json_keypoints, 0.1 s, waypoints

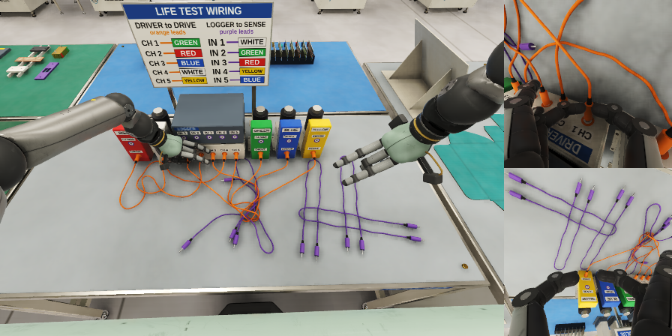R 455 -316 246, 17 16 -97, -28 95 11, 23, tips 0 -21 128, 23 102 130, 0 20 130, -23 103 129. L 661 213 35, 13 -41 -90, 7 91 -41, 6, tips 0 14 129, 23 -78 145, 0 -10 131, -23 -78 145. Base. Head -2 53. Camera 128 -3 694, 60 -2 -80, -3 -100 0
{"right": {"points": [435.4, -335.1, 362.4, 461.2, -337.0, 243.3, 449.2, -295.7, 247.9], "thumb": [0.0, -21.1, 128.4], "index": [23.0, 102.1, 129.7], "middle": [0.0, 19.8, 130.4], "ring": [-23.0, 102.9, 128.8]}, "left": {"points": [645.2, 262.6, 143.3, 661.5, 225.0, 29.7, 659.7, 201.2, 40.3], "thumb": [0.0, 13.6, 129.5], "index": [23.0, -77.6, 145.0], "middle": [0.0, -10.2, 130.6], "ring": [-23.0, -77.5, 145.1]}, "base": [0.0, 0.0, 0.000], "head": [-0.033, 0.927]}

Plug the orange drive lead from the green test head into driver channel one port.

{"right": {"points": [436.0, -335.3, 362.0, 461.8, -337.5, 242.8, 449.8, -296.2, 247.3], "thumb": [0.0, -21.0, 128.4], "index": [23.0, 103.1, 129.1], "middle": [0.0, 19.5, 130.3], "ring": [-23.0, 101.6, 129.3]}, "left": {"points": [653.0, 262.5, 146.2, 670.5, 221.9, 34.2, 667.7, 203.7, 42.2], "thumb": [0.0, -1.4, 119.0], "index": [23.0, -77.0, 145.1], "middle": [0.0, 11.8, 113.6], "ring": [-23.0, -77.4, 145.2]}, "base": [0.1, 0.2, 0.000], "head": [-0.030, 0.923]}
